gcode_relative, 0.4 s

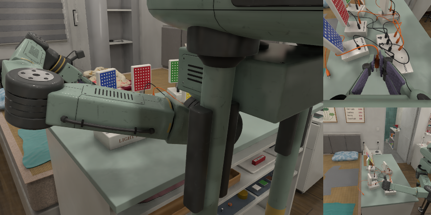R 696 64 995, -10 -72 -69, -99 13 0, 11. Base. Camera -124 407 1272, 74 -57 -36, -61 -79 1

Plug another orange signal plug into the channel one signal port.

G91 G1 X-91.1 Y-23.6 Z-11.2 A-15.2 B2.9 C-6.0 S0.0
